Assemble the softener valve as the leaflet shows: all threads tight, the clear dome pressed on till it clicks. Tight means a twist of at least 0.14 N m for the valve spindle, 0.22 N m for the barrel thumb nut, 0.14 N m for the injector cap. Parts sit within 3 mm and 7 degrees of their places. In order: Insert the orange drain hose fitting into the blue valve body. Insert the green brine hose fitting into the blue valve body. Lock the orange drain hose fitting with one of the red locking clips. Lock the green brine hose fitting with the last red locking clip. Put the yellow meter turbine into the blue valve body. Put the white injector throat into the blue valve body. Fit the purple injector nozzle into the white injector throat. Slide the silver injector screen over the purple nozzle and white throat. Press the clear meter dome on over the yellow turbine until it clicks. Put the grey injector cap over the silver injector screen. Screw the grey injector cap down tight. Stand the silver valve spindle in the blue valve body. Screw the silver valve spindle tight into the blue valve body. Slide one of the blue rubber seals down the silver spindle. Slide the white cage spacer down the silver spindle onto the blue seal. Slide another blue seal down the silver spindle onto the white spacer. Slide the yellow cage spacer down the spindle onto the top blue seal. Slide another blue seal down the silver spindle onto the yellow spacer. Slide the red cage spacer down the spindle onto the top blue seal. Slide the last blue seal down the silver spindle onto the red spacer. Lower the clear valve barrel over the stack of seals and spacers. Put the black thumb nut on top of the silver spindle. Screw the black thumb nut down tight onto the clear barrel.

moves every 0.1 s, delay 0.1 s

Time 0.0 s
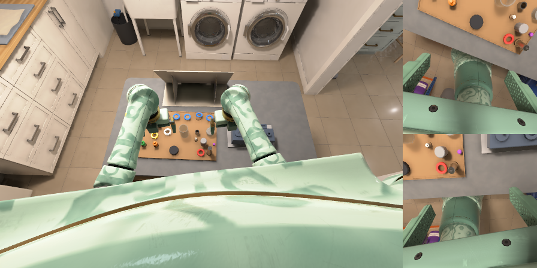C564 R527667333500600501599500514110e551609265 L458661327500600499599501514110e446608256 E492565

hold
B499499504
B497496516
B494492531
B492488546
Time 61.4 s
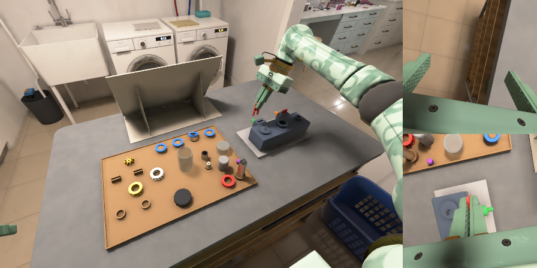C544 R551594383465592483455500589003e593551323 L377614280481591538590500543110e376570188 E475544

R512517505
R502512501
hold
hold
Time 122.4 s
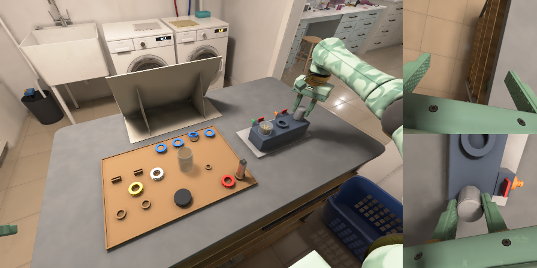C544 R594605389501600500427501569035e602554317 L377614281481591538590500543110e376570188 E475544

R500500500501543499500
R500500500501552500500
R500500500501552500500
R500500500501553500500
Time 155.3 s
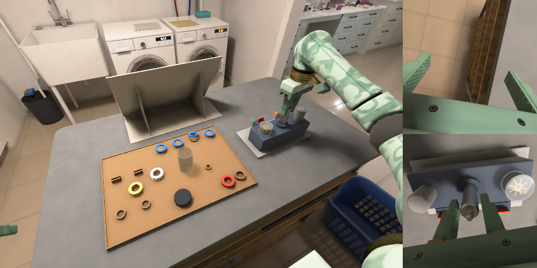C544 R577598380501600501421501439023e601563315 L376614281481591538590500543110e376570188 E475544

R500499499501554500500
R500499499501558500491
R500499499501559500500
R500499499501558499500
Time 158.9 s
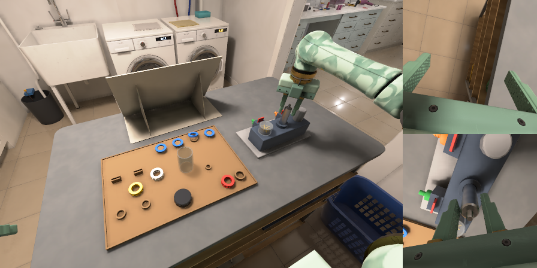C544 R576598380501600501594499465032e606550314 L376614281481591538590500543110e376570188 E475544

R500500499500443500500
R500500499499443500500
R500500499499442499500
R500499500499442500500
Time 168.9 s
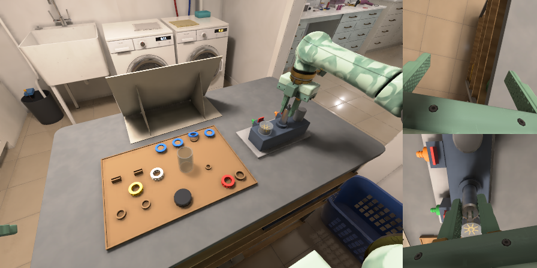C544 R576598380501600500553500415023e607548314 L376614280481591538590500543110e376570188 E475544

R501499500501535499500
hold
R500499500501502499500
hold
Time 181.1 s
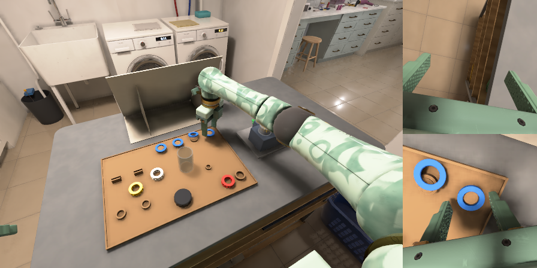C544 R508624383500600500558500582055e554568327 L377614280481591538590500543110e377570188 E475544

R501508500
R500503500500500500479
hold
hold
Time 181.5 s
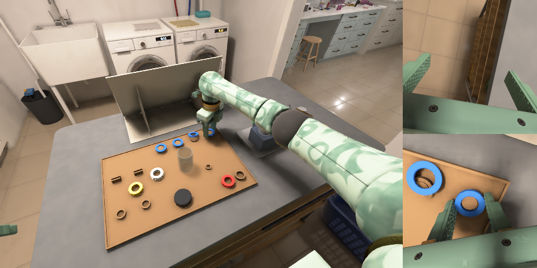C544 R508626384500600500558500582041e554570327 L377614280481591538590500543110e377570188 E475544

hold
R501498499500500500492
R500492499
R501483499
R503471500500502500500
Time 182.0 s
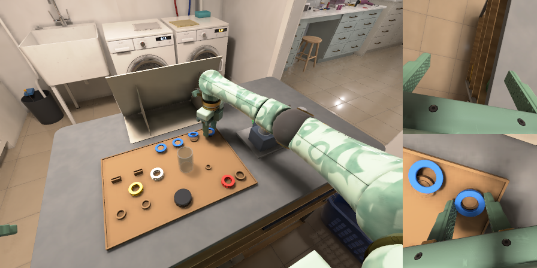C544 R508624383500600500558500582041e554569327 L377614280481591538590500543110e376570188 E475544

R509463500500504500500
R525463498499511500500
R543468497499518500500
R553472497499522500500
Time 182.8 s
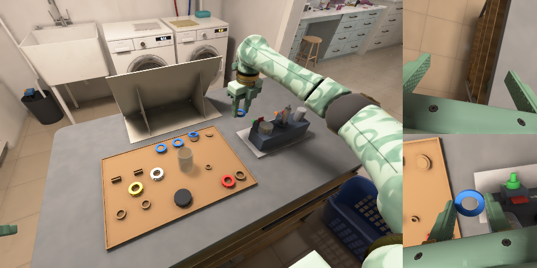C544 R538599382500600501587500549041e581559326 L377614280482591538590500543110e377570188 E475544

R557474497499524500500
R557473496499524500500
R555475496499524500500
R551480497500522500500
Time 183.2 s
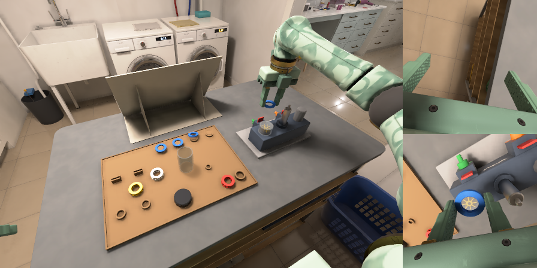C544 R562588381499600500599501516041e597551321 L376614280481591538590500543110e376570188 E475544

R543487497500518500500
R526499498500511499500
R510509499
R501510500
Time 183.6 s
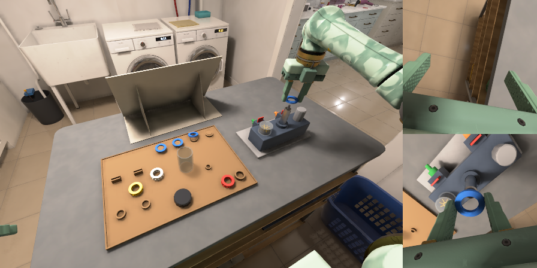C544 R576585380500600500600500494041e605547315 L376614281481591538590500543110e376570188 E475544

R500504500500500500500
hold
hold
R500505500500500501500
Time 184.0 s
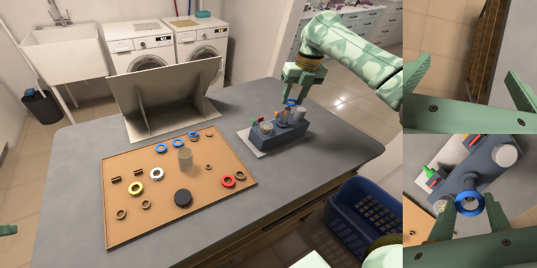C544 R576587380500600500600500494041e605548315 L376614280481591538590500543110e376570188 E475544

R500510500
R501513499500499501500
R500513499
R500514499500500501500
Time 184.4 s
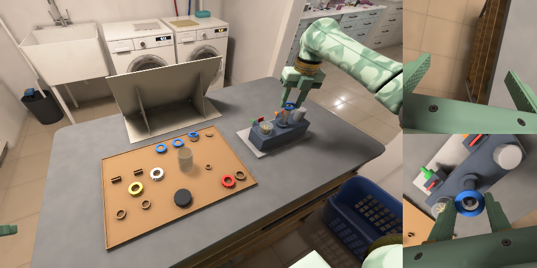C544 R577592380498600500600502495041e606549315 L377614280481591538590500543110e376570188 E475544

R500516500
R500519500
R500520500
R500521500
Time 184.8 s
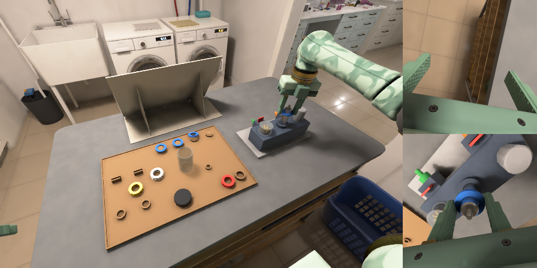C544 R576599380498600499600502494041e606551314 L377614280481591538590500543110e376570188 E475544

R501521500501500500500
R501518500
R500513500
R500509500
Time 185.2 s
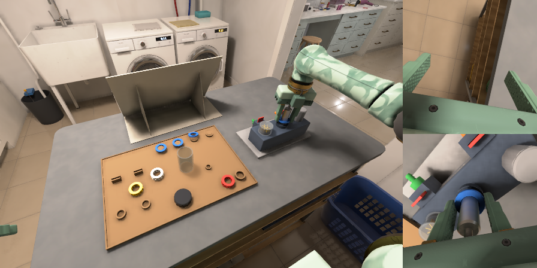C544 R576607380498600500600502494041e606554313 L377614281481591538590500543110e377570188 E475544

R500507500
hold
hold
hold
R500500500
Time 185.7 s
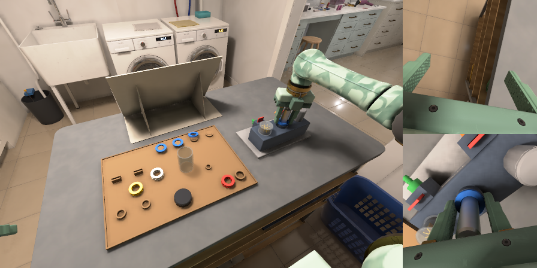C544 R576609380498600500600502494041e606555313 L377614281481591538590500543110e377570188 E475544

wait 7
R500500500500500500514
hold
R500501499
R501501499
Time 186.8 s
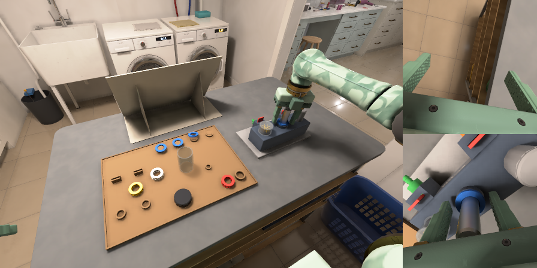C544 R576609380498600500600502494055e606555313 L377614280481591538590500543110e376570188 E475544

hold
hold
R500499500
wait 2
R500499499
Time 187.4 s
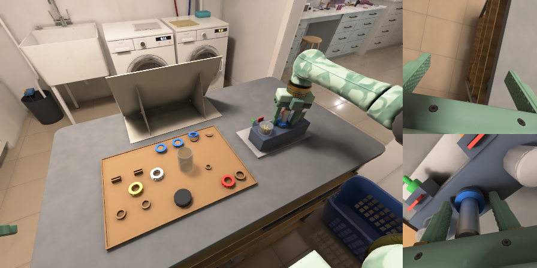C544 R576609380498600500600502494055e606555313 L376614280481591538590500543110e376570188 E475544

hold
R500498500
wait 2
R500497499
R500488499
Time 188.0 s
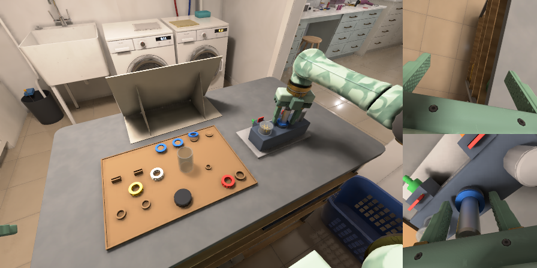C544 R576609380498600500600502494055e606555313 L377614280481591538590500543110e376570188 E475544

R500476500
R499462500
R498453499
R494449497499498501500
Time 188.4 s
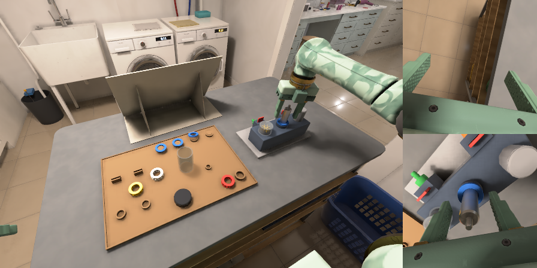C544 R576600380498600500600502494055e607552314 L376614280481591538590500543110e376570188 E475544

R486453494499496501500
R469467488500492500500
R453485481500488499500
R443501477499486499500
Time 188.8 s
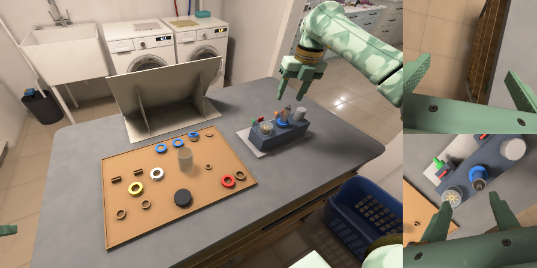C544 R570581378497600501600503500055e605546316 L376614281481591538590500543110e376570188 E475544

R440510476499485500500
R440515475499484500500
R440516475500484500500
R439515475500485500500
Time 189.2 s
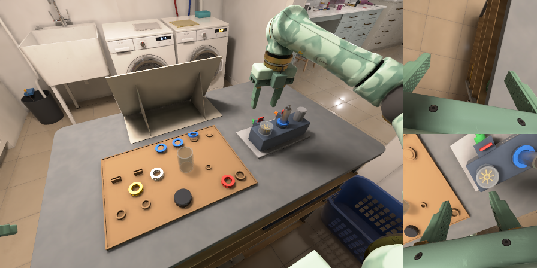C544 R546584368499600500598501521055e598548320 L377614280481591538590500543110e376570188 E475544

R440515475500485501500e466514515
R440515476500484501500e463515514
R441515476500484500500e459514513
R440514476500485500500e455513512
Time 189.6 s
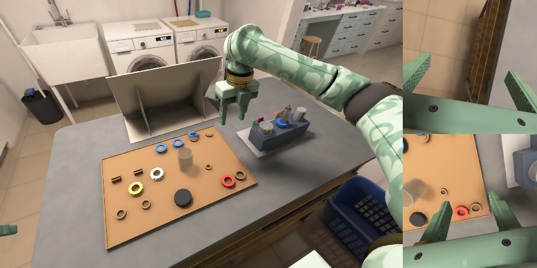C544 R521590358499600500590501543055e585553326 L376614281481591538590500543110e376570188 E475544

R440514475500485500500e452513509
R441514475500485500500e450513505
R442514476500485500500e448513501
R441515476500485501500e447514497
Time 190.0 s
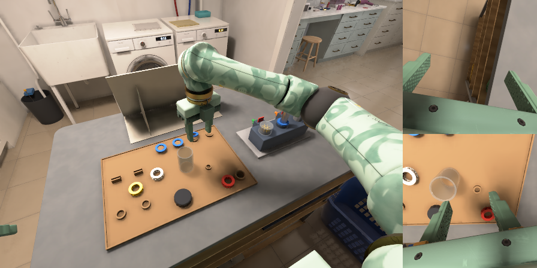C544 R496596347500600500579500562055e565558330 L377614280481591538590500543110e377570188 E475544

R442517476500485501500e447515493
R447521478500486501500e451518488
R457528482501488500500e459522485
R473537489501493500500e474527484
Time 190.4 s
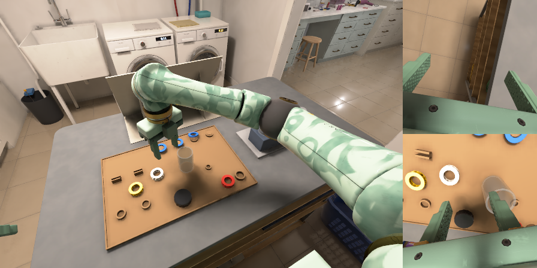C544 R472604337500600499564500577055e542564327 L377614281481591538590500543110e377570188 E475544

R488541495501497501500e489528485
R497534499e498523488
R501524500
R501513500
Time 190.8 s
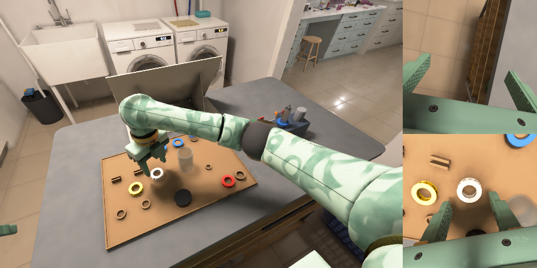C544 R464619334500600500558500581055e535574321 L376614280481591538590500543110e377570188 E475544

R501504500500499500500
hold
R501499500500500500500
hold
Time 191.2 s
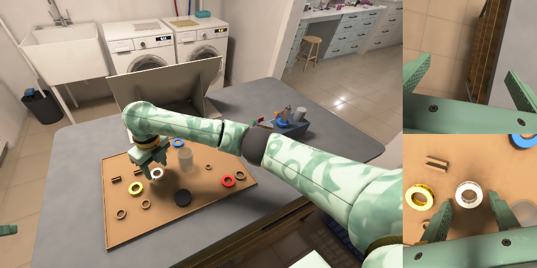C544 R464622334500600500558500582055e535576320 L377614281481591538590500543110e377570188 E475544

hold
hold
R501500500
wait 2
R500500500
R499505500
R497511500
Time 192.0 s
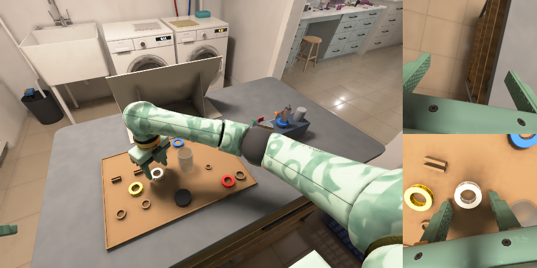C544 R464622335500600500558500582055e535576320 L377614281481591538590500543110e377570188 E475544

R498514500
R500513500
R501507500
R500502500500500500478
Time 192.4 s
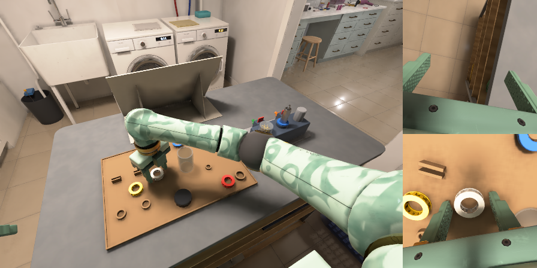C544 R463628335500600500558500582055e534579319 L377614280481591538590500543110e377570188 E475544

hold
hold
hold
R501498500
R501491499
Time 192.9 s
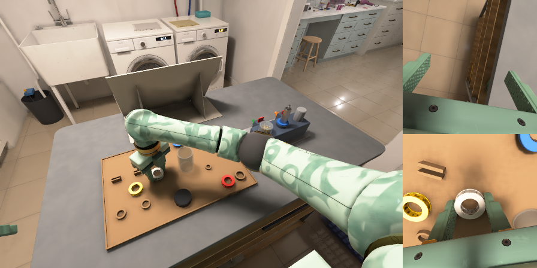C544 R463628335500600500558500582041e534579318 L377614281481591538590500543110e377570188 E475544

R500482499
R500468500
R501457500500501500500
R506451502
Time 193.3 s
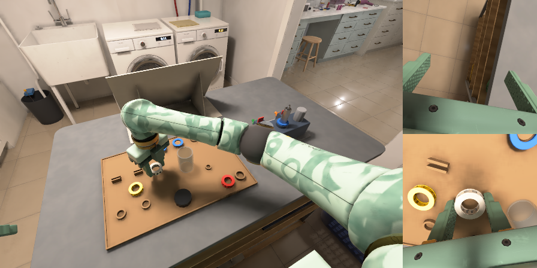C544 R463618335500600500558500581041e534575321 L377614281481591538590500543110e377570188 E475544

R514452505499502500500
R531461512499505500500
R547472518499508500500e543482514
R557481522499510500500e551489510
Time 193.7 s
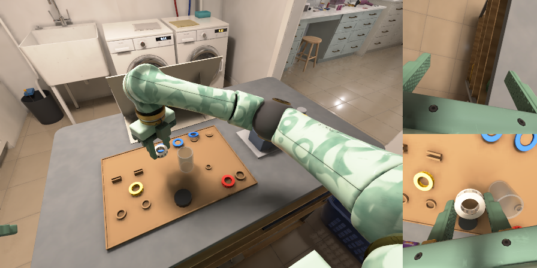C544 R473601338499600501562500578041e541563328 L377614281482591538590500543110e377570188 E475544

R560486523499510499500e553490506
R561489524500510499500e553490502
R561489524500510499500e552490497
R561489523499511499500e550490494
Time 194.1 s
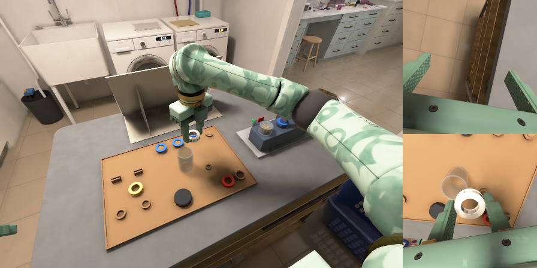C544 R497595348499600501573500569041e563559330 L377614280482591538590500543110e377570188 E475544

R561489523499511500500e547490491
R561490523500510500500e545491488
R561489524500510499500e541491486
R561489523500510499500e536491486
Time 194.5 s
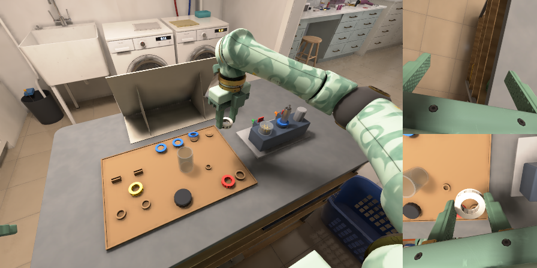C544 R522591358499600500582501557041e583555326 L376614280481591538590500543110e376570188 E475544

R561489523500510499500
R560489523500510500500
R560489523500510500500
R560489523501510499500
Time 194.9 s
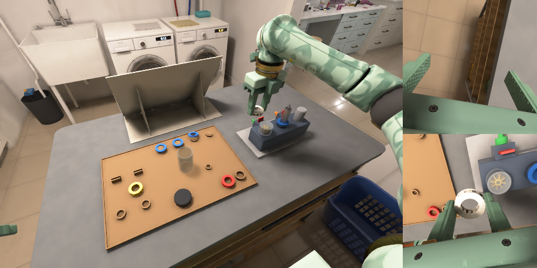C544 R547586368499600499590501545041e597551320 L377614280481591538590500543110e376570188 E475544

R560490523501510499500
R556492522501509499500
R548496519501508500500
R530506511501505499500
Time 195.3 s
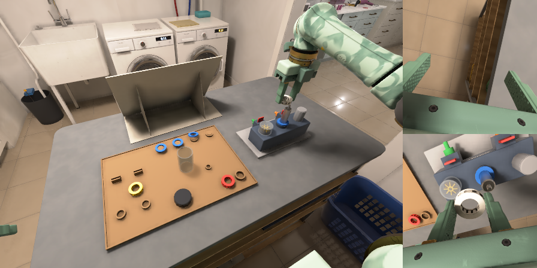C544 R571583378499600500595501532041e604548316 L376614280481591538590500543110e376570188 E475544

R512514504
R502511501
R500504500500500500500
hold
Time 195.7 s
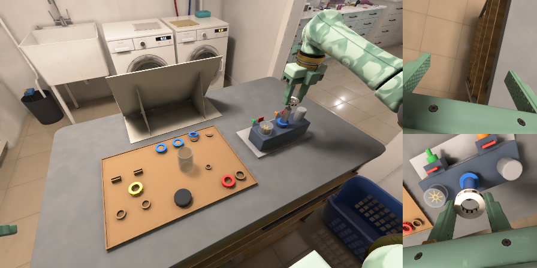C544 R577587380500600500596500529041e606549315 L377614280481591538590500543110e376570188 E475544

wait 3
R499500499
hold
R499499499
hold
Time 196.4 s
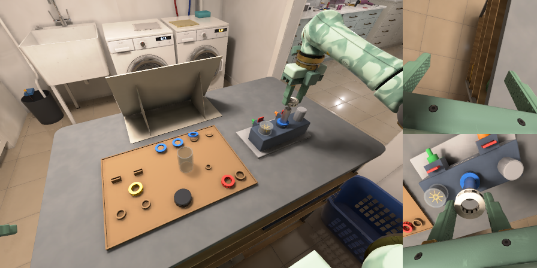C544 R577587380500600500596500529041e605549315 L377614280481591538590500543110e376570188 E475544

hold
R500505500e498506501
R500510501499501500500
R500513501499501499500
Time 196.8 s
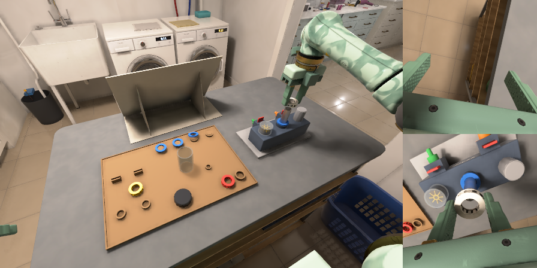C544 R576588380500600500596500529041e605550315 L376614280481591538590500543110e376570188 E475544

R500512501
R500513500
R500514500
R500517500
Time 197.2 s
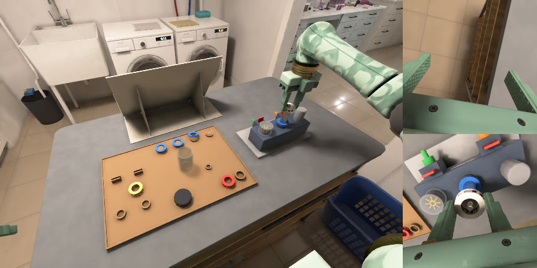C544 R576594380501600499596500528041e604552315 L377614280481591538590500543110e376570188 E475544

R500520500
R500520500
R501519500
R501515500
